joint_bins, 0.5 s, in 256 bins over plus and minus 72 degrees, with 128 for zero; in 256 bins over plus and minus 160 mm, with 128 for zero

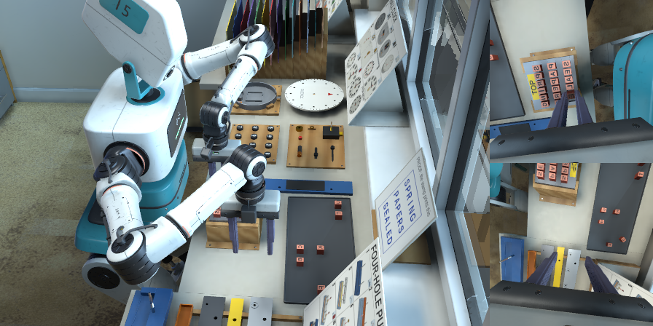R joints 109 68 -87 115 -75 106 -42, 380 -320 949, 0 0 -100, 100 1 0, 70. L joints 112 6 -96 120 108 -76 21, 251 -26 866, -1 0 -100, -100 -1 1, 18. Torso joints 252. Base. Camera 518 -1254 1958, -12 77 -62, 99 12 -5

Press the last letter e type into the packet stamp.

128 128 128 128 128 128 128 140 127 127 126 128 126 129 129 1 128 128 128 128
